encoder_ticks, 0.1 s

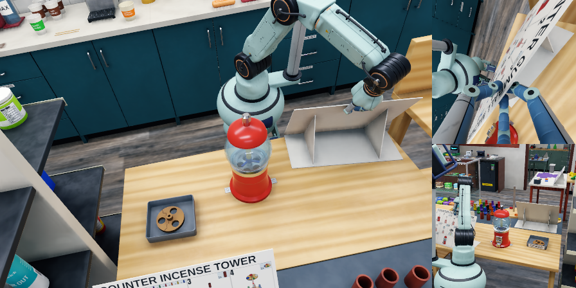R joints -29 21 82 13 91 36, 338 266 247, -50 7 -86, 85 -14 -51, 9, tips 0 -11 146, 3 4 146, -18 11 145. Torso joints 143. Base. Camera 1082 -255 939, -71 3 -70, 16 98 -12
1721,2289,2986,2190,3083,2458,9,0,-11,146,3,4,146,-18,11,145,143,0,0,2048

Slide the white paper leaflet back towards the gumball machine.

1722,2288,2979,2190,3090,2459,12,0,13,130,-22,-13,121,8,-4,127,143,0,0,2048
